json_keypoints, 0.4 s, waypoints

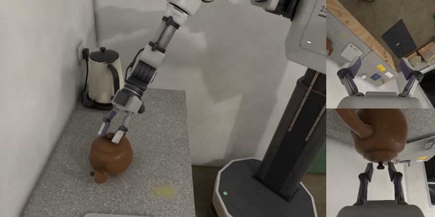R 792 -318 948, 74 20 -64, -26 97 0, 40. L 680 248 1266, 0 0 -100, 0 100 0, 96. Camera 1092 173 1477, -58 -55 -60, -72 69 7
{"right": {"points": [703.6, -341.1, 1025.6, 800.2, -346.7, 948.4, 784.6, -288.3, 948.4]}, "left": {"points": [680.6, 247.6, 1386.4, 680.3, 305.6, 1266.4, 680.3, 189.6, 1266.4]}}

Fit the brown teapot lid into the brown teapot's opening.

{"right": {"points": [685.1, -345.8, 1041.9, 781.7, -351.5, 964.7, 766.2, -293.2, 964.7]}, "left": {"points": [680.5, 247.6, 1386.5, 680.4, 305.5, 1266.4, 680.3, 189.5, 1266.5]}}
